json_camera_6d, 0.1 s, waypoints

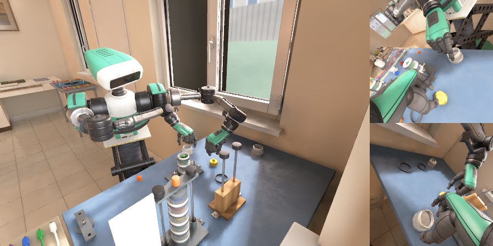R 13 117 1026, 5 92 40, 94 9 -32, 49, tips 15 3 124, 15 90 126, 6 44 74, -10 40 66, -22 39 60. L 142 148 923, 4 91 41, 98 -12 16, 12, tips 15 -28 125, 15 -66 125, 6 -44 74, -10 -40 66, -21 -39 60. Base. Camera 583, -5 -91 -41
{"right": {"position": [0.013, 0.117, 1.026], "rotation": [0.333, -0.390, 0.858, 0.942, 0.091, -0.324], "gripper": 0.049, "thumb": [0.015, 0.003, 0.124], "index": [0.015, 0.090, 0.126], "middle": [0.006, 0.044, 0.074], "ring": [-0.010, 0.040, 0.066], "little": [-0.022, 0.039, 0.060]}, "left": {"position": [0.142, 0.148, 0.923], "rotation": [-0.199, -0.393, 0.898, 0.979, -0.119, 0.165], "gripper": 0.012, "thumb": [0.015, -0.028, 0.125], "index": [0.015, -0.066, 0.125], "middle": [0.006, -0.044, 0.074], "ring": [-0.010, -0.040, 0.066], "little": [-0.021, -0.039, 0.060]}, "base": [0.000, 0.000, 0.000]}

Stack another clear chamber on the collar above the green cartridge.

{"right": {"position": [0.013, 0.139, 1.035], "rotation": [0.345, -0.393, 0.852, 0.937, 0.095, -0.336], "gripper": 0.048, "thumb": [0.015, 0.003, 0.124], "index": [0.015, 0.090, 0.126], "middle": [0.007, 0.044, 0.074], "ring": [-0.010, 0.041, 0.065], "little": [-0.021, 0.039, 0.059]}, "left": {"position": [0.142, 0.148, 0.923], "rotation": [-0.199, -0.394, 0.897, 0.979, -0.119, 0.165], "gripper": 0.012, "thumb": [0.015, -0.027, 0.125], "index": [0.015, -0.066, 0.125], "middle": [0.006, -0.044, 0.074], "ring": [-0.010, -0.041, 0.066], "little": [-0.021, -0.039, 0.060]}, "base": [0.000, 0.000, 0.000]}
